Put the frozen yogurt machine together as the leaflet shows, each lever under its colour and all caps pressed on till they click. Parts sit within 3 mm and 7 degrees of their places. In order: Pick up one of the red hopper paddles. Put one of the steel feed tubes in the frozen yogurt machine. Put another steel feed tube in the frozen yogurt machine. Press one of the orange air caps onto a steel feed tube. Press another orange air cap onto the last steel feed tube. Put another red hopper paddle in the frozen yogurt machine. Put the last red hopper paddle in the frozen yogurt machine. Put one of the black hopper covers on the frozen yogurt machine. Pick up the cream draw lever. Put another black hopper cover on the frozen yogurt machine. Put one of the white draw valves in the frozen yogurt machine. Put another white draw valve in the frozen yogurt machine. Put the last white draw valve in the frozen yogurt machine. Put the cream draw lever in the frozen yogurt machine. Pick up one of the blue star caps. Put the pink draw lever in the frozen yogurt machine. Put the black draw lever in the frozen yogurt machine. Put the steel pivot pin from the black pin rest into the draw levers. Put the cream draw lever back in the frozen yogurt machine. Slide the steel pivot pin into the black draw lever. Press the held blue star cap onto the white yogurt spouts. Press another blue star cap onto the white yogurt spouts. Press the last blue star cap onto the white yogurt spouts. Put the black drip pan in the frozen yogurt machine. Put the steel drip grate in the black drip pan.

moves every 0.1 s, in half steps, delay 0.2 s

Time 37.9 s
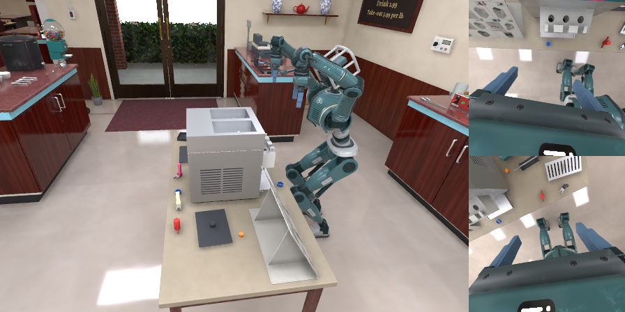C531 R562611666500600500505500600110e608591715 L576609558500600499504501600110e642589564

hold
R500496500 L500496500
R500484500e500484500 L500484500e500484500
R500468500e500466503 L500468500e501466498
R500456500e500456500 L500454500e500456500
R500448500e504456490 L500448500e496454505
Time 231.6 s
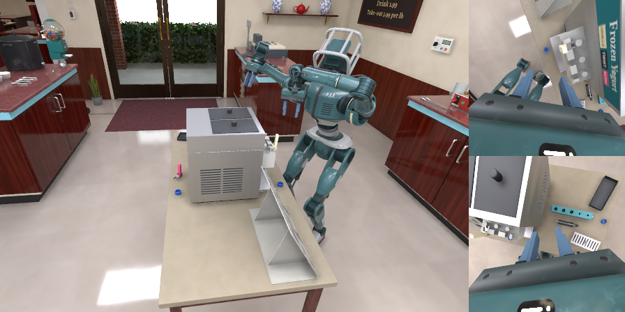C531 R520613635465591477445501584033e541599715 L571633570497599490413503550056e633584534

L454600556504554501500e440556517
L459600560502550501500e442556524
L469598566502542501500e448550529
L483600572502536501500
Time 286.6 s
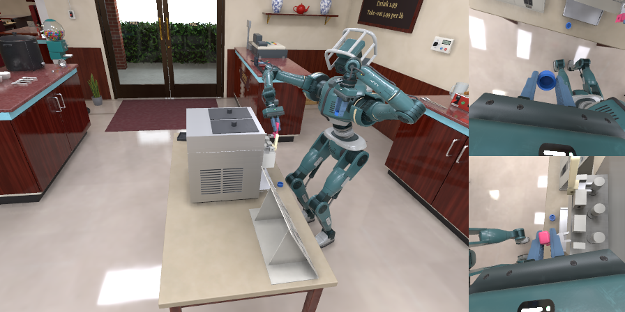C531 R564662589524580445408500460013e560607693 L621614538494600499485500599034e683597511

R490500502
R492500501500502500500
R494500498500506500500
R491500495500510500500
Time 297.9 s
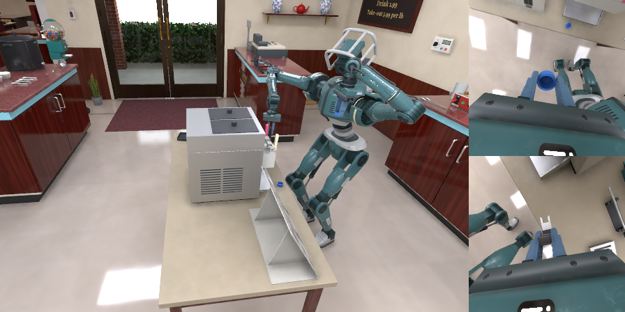C531 R564692639493595471402499520017e570619730 L621614538494600499485500599034e683597511

R515446391492558506500e468466369
R514446393492556506500e482466365
R512446391491552508500e495466369
R510446390491548508500e508468369
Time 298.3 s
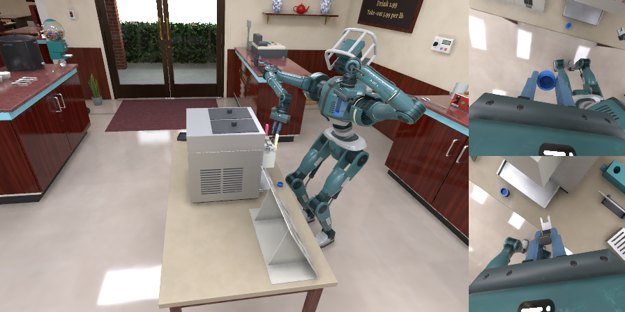C531 R568678612475594475423496564017e560609696 L621614538494600499485500599034e683597511

R505446390489544506500e518474378
R501450395488538508500e526478390
R493458410489530506500
R486466427493522505500
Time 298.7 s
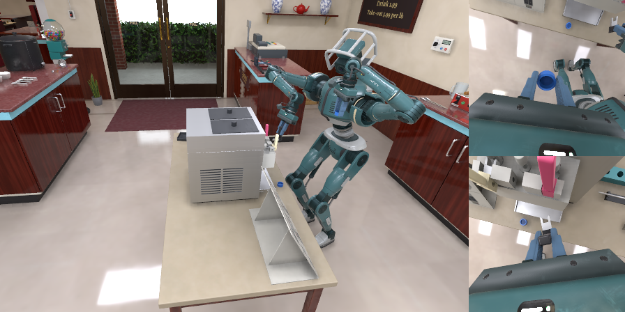C531 R569667588462590479449498586017e563603669 L621614538494600499485500599034e683597511

R480480453495514503500
R481490473496506502500
R488496490497502500500
hold
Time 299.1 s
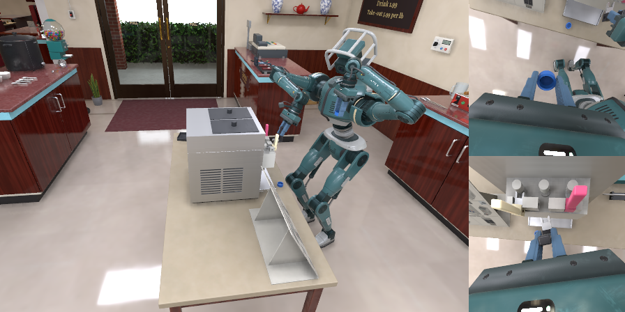C531 R566662577458588481459500591017e567602659 L621614538494600499485500599034e683597511

hold
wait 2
R497502500
R494504498
R493504499
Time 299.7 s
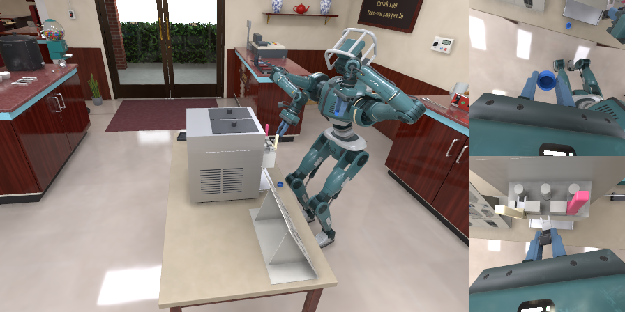C531 R565662576458588480459501591017e567602659 L621614538494600499485500599034e683597511

R494504498
R491504498
R491502498
R492500501
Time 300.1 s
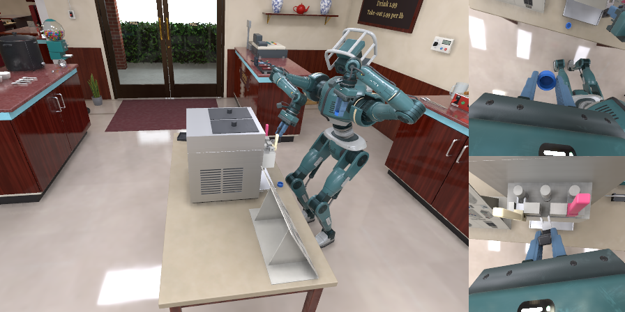C531 R564663576458588480459501591017e567603659 L621614538494600499485500599034e683597511

R493500502
R493500502500502500500
R493500499500504500500
R491500498502508501500
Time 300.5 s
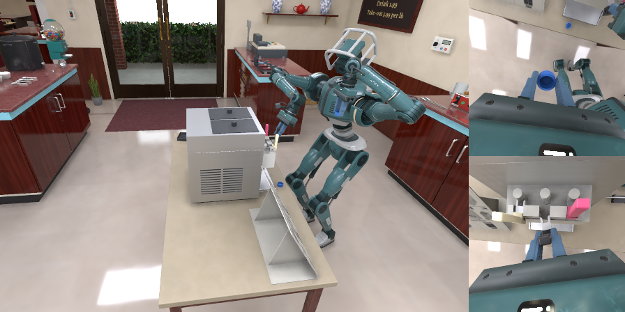C531 R562663576458588480460501591017e566604659 L621614538494600499485500599034e683597511

R493500496502512501500
R492500493502514501500
R491500495500516500500
R491500495500516500500
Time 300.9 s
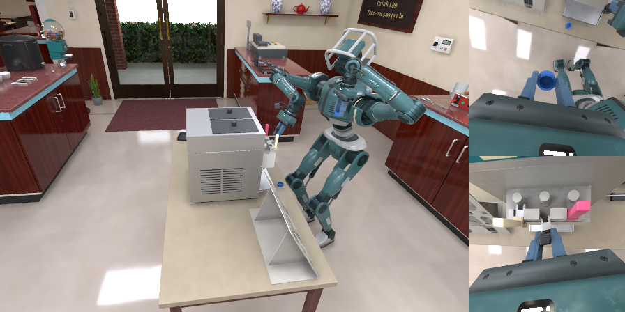C531 R561663575456588484466501594017e567604657 L621614538494600499485500599034e683597511

R491500495500516500500
R491500495500516500500e510496482
R491500495500516500500
R491500495502514501500
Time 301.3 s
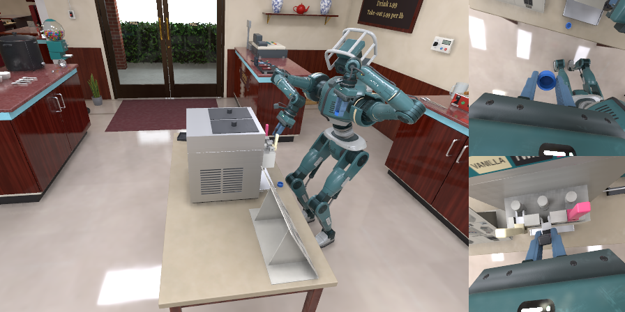C531 R559663573455589489478501598017e569604653 L621614538494600499485500599034e683597511

R493500496500508500500
R493500499
R493500499500500500500
R491500498
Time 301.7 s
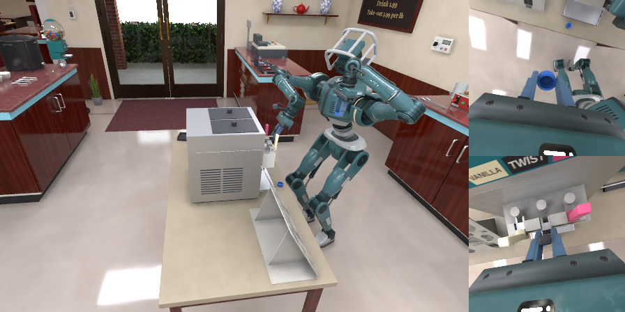C531 R557663573454588492485501599017e570604651 L621614538494600499485500599034e683597511

R491500498
R493500499
R494500500
R497502500
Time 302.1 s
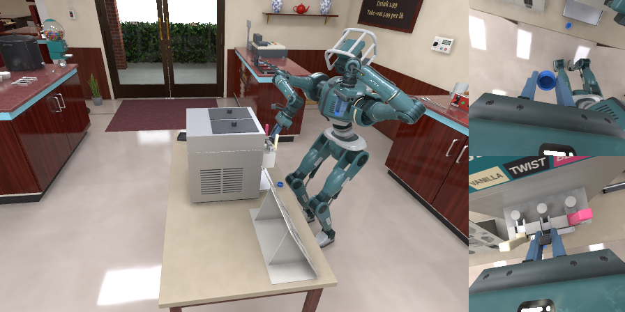C531 R555663572454588492485501599017e570605651 L621614538494600499485500599034e683597511

R498504499
R500504500
R500504500
R500506500
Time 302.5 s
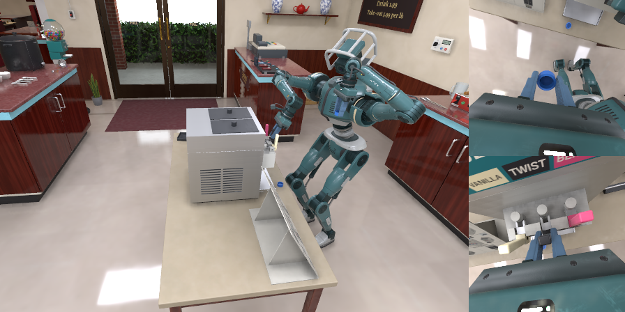C531 R555664572454588492485501599017e570605651 L621614538494600499485500599034e683597511

R500508500
R500500500500500500500
hold
hold
hold
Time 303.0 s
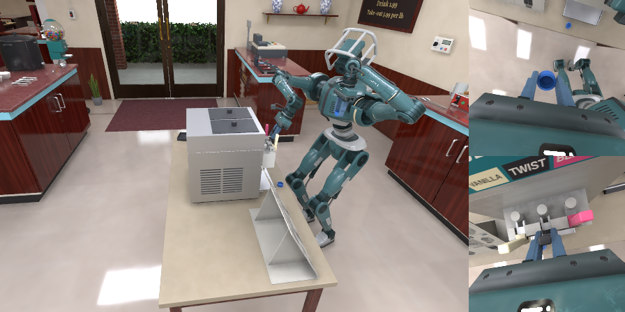C531 R555664572454588492485501599017e570605651 L621614538494600499485500599034e683597511

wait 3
R497500500501500498500
R496500499
R493498499
R491498498
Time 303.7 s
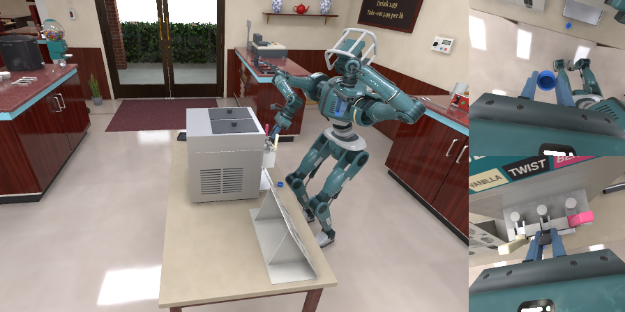C531 R554664572454589493485500599017e570605651 L621614538494600499485500599034e683597511

R490500496498500499500
R490500496
R490500499
R490500499
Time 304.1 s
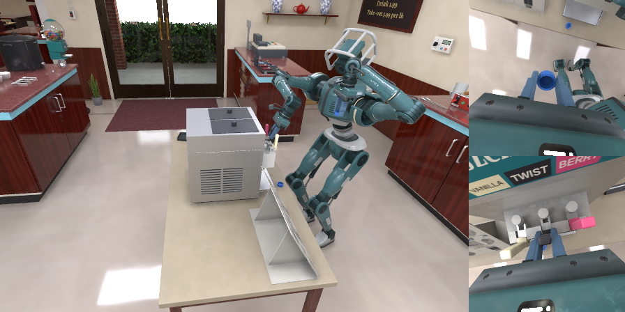C531 R552664571455589492485501599017e570606651 L621614538494600499485500599034e683597511

R490502499
R491502498
hold
hold
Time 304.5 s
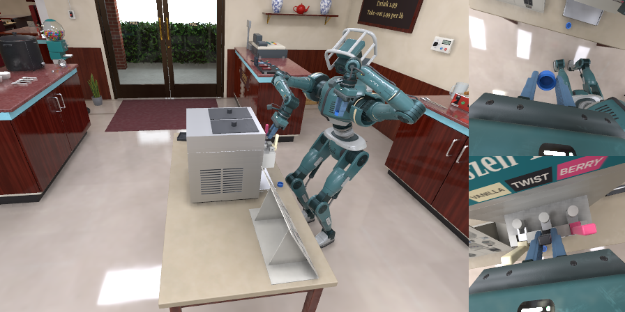C531 R550664571455589492485501599017e570607651 L621614538494600499485500599034e683597511

R500502500500500500514
R500500500501500498512
hold
R500500500
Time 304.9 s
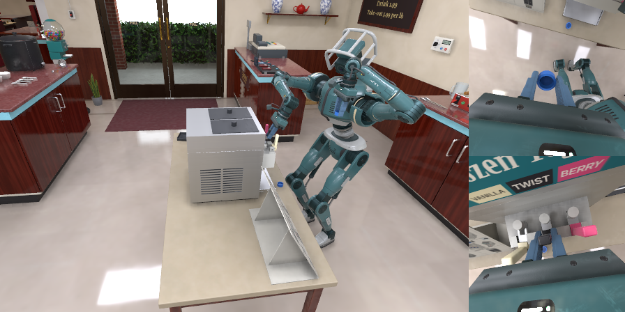C531 R550664571455589493485500599027e570607650 L621614538494600499485500599034e683597511

hold
R502490501
R504474501
R511450502497502500500
R520428504496504499500
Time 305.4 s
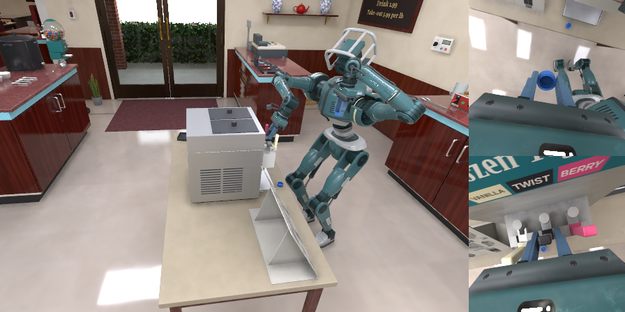C531 R550662571455589493485500599029e570606651 L621614538494600499485500599034e683597511

R528416516493508496500e506452521
R532414530488512495500e501450535
R526436552487516494500e489464559
R518470571487516494509e478480574
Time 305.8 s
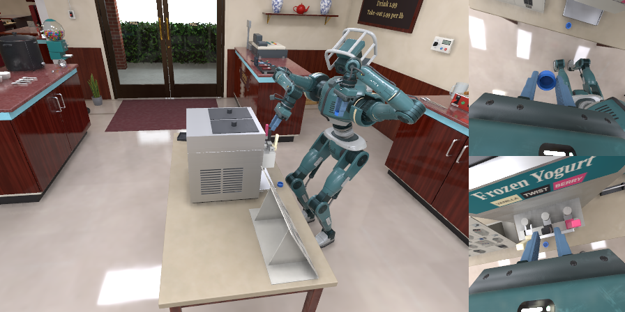C531 R555646574456589491489505599029e571596656 L621614538494600499485500599034e683597511

R504506588484518491500
R493536600481522489500
R486556602479526487500
R482568598478528486500
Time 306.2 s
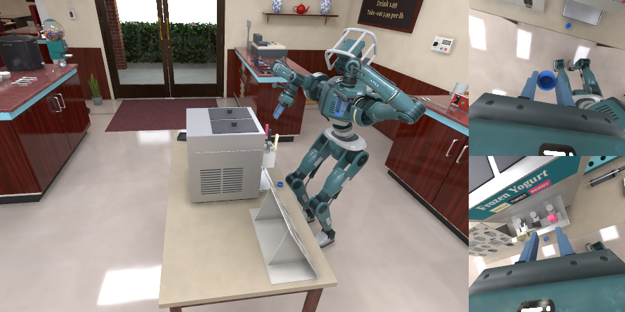C531 R558642590460590485503518598038e564596676 L621614538494600499485500599034e683597511

R478576592479530485500e487550616
R474578588478530483500e499550611
R472580584476530482500
R471580583477532480500
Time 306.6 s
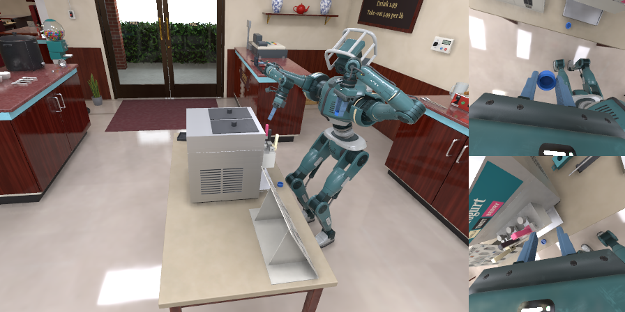C531 R553657611465591478526532591038e561607702 L621614538494600499485500599034e683597511

R468582583479532479500
R465582581479532479500
R463580576480532480500
R460580577481532479500
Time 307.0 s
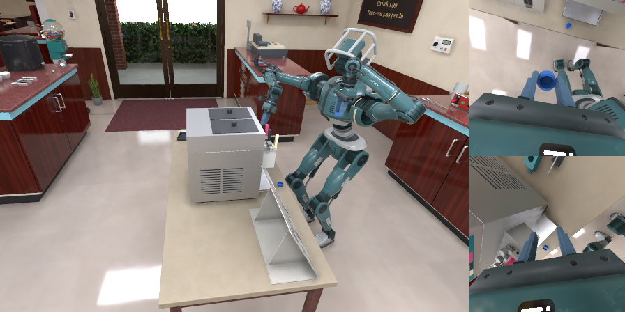C531 R546674629473591469552541575038e567621724 L621614538494600499485500599034e683597511

R457580577480530477500e543528561
R455578577480530477500
R452576574483528477500
R447576573486526477500
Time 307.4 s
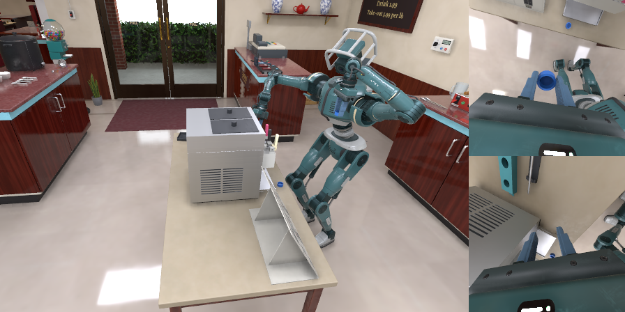C531 R537692646480590461575540553038e576628738 L621614538494600499485500599034e683597511

R441572571487526478500
R434566570487526478500
R427556566487522481500
R419546560490520484500
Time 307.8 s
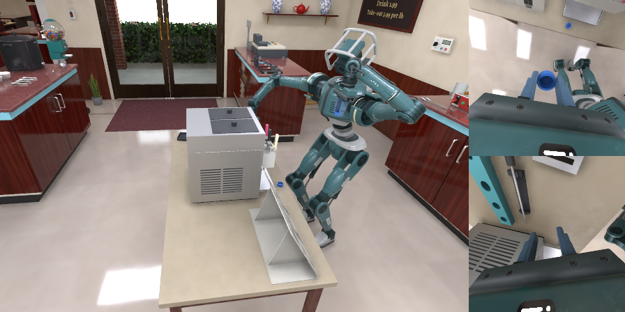C531 R524708662487588454590530532038e578634740 L621614538494600499485500599034e683597511

R420530547492516485500
R426512534495512488500
R443498520498508493500
R462492510498506496500
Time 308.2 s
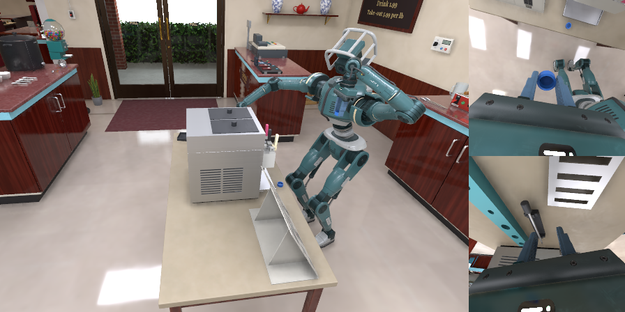C531 R507717674492586449596519518038e573640732 L621614538494600499485500599034e683597511

R479494503
R492498501
hold
hold
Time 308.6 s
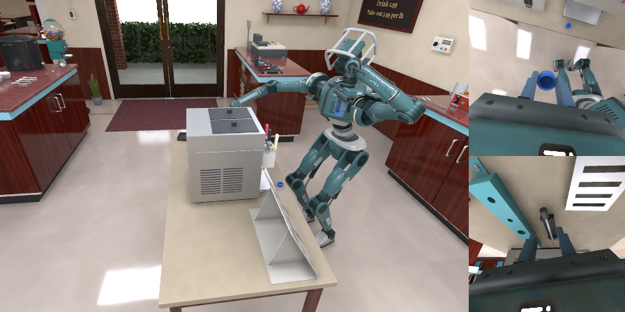C531 R500716676493585448598517514038e570642727 L621614538494600499485500599034e683597511

hold
R494512500
R490524499
R491538498e493516475
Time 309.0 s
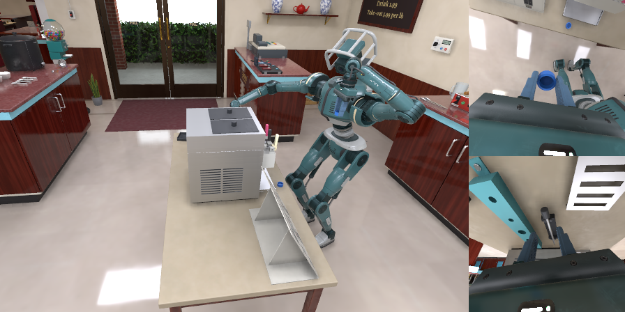C531 R499717676493585449598517514038e570642727 L621614538494600499485500599034e683597511

R493546499e491520471
R494544500500500503500
R497536500
R500528500500500500500
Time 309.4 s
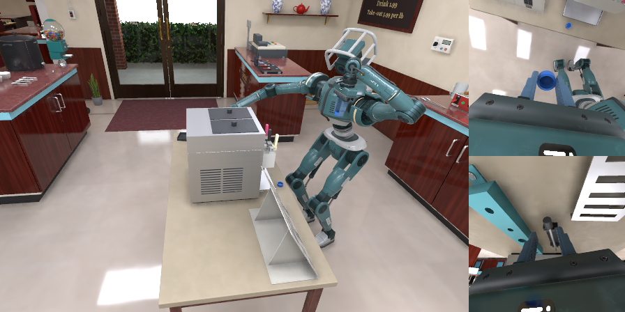C531 R498726675492585449597517514038e568647721 L621614538494600499485500599034e683597511

R500522500
R500514500
hold
hold
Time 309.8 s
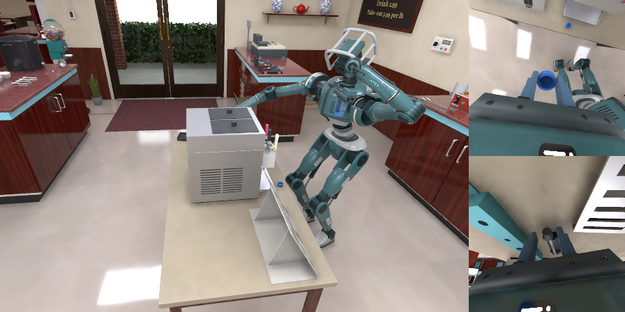C531 R498731675492585449597517514038e568650718 L621614538494600499485500599034e683597511

R502500501500500500462
hold
R500500500
hold
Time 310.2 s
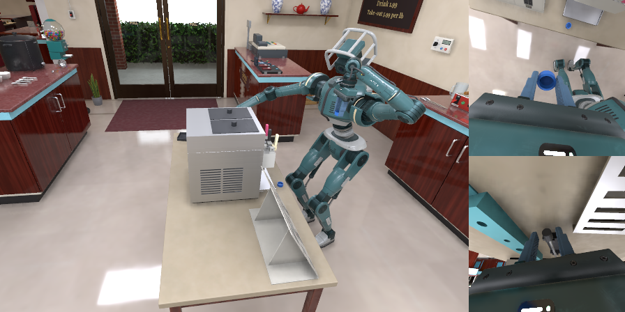C531 R498731675492585449597517514030e568650718 L621614538494600499485500599034e683597511

hold
hold
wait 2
R498484499
R501470498
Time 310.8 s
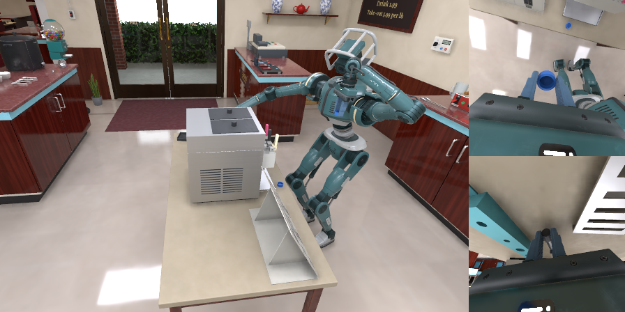C531 R498731675492585449597517514017e568650718 L621614538494600499485500599034e683597511

R518460497
R542456491
R563444483
R576432476
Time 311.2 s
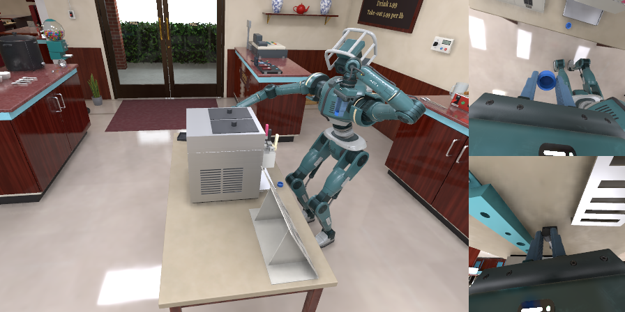C531 R501724675492586449597518514017e571644727 L621614538494600499485500599034e683597511

R579420473500500497500
R576412470e535452549
R567406468e530454539
R559402466498498496500
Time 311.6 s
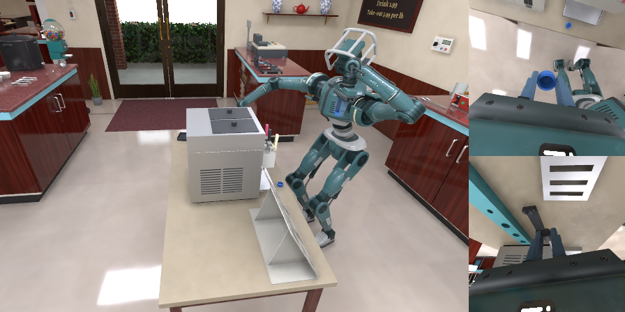C531 R516708670492586449598517514017e579633741 L621614538494600499485500599034e683596511

R554400462
R546396456500500497500
R541404446
R535418438
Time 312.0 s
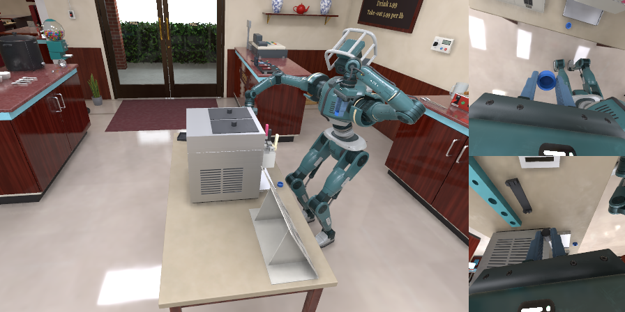C531 R529687662494586449598516514017e583627746 L621614538494600499485500599034e683597511

R529444435500498497500
R525472437
R518494452
R512502468
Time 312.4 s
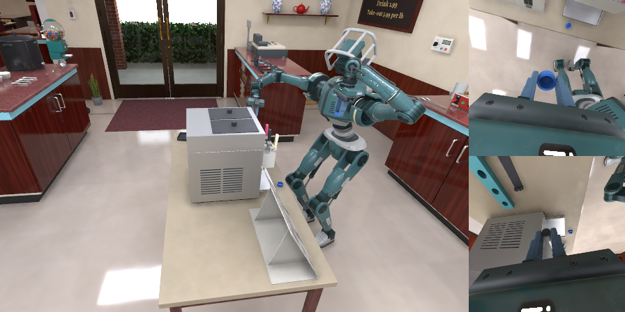C531 R537672649495586449598514515017e578624741 L621614538494600499485500599034e683597511

R506504484
R501502496
hold
hold
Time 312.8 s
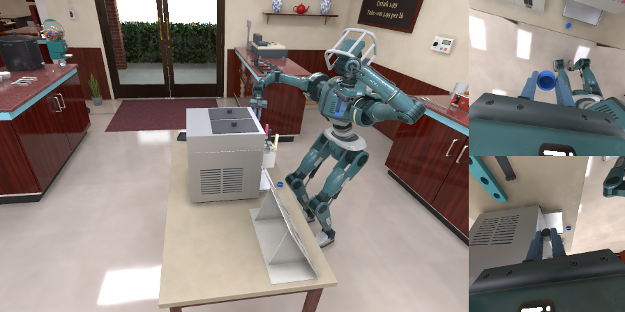C531 R539672643495586449598514515017e576624739 L621614538494600499485500599034e683597511

hold
R498498499
R498496496498500499500
R499494492496500499500
R501494490
R502496489496500499500
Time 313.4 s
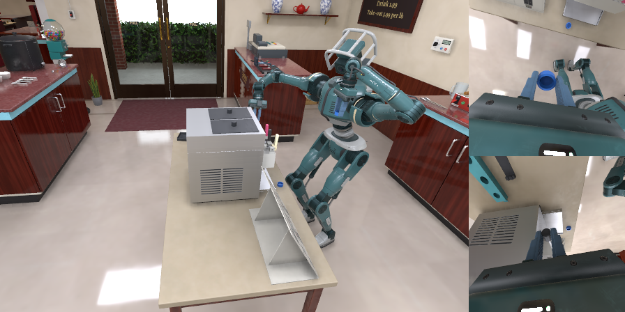C531 R539671642496585448598514515017e576624738 L621614538494600499485500599034e683597511

R502498489496500499500
R502498491
R501498490
R502500489
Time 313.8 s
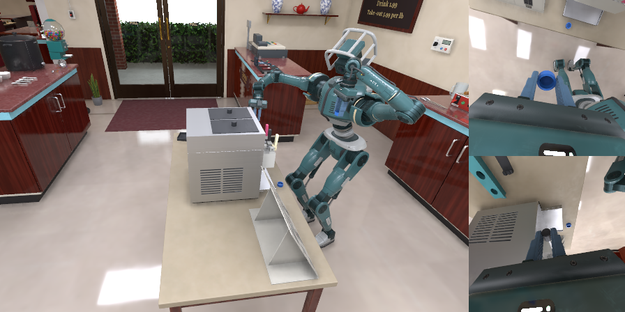C531 R539671640496584446598514514017e575624738 L621614538494600499485500599034e683597511

R502500489
R503500484497500500500
R503500481
R500500497500500500500
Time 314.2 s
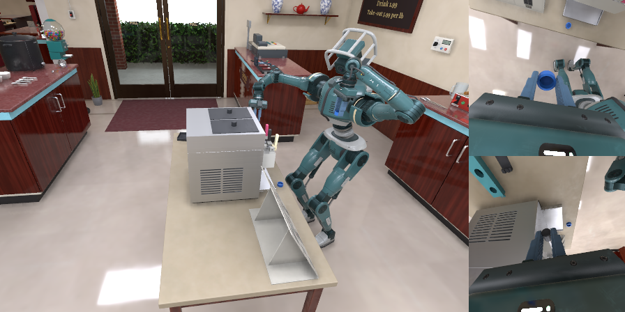C531 R539671639496584446598513514017e575624737 L621614539494600499485500599034e683597511

R501498498
hold
hold
hold
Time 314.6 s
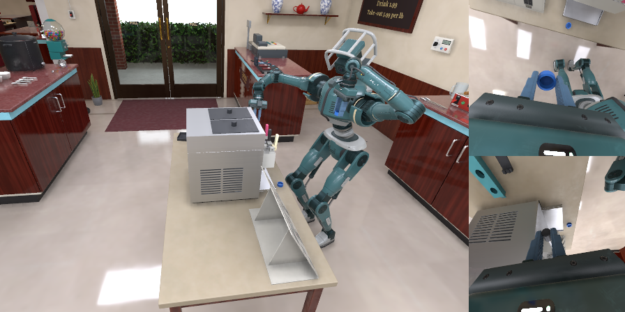C531 R539671639496584447598513514017e575624737 L621614538494600499485500599034e683597511

hold
R500500503
R499500507
R498500514
R498500514
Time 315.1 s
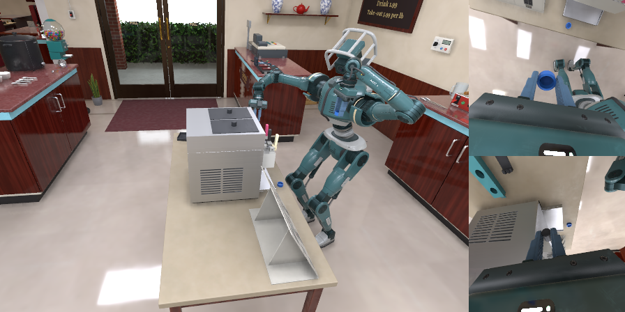C531 R539671639496584446598514514017e575624737 L621614538494600499485500599034e683597511

hold
hold
hold
hold
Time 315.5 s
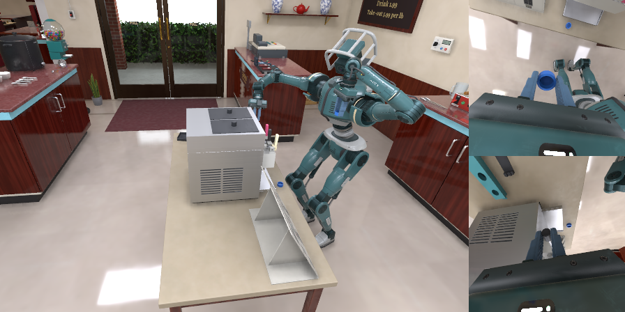C531 R539671641496584446598513514017e576624738 L621614538494600499485500599034e683597511

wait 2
R501504496
R501506493
R502504491
R502502491
R504500490
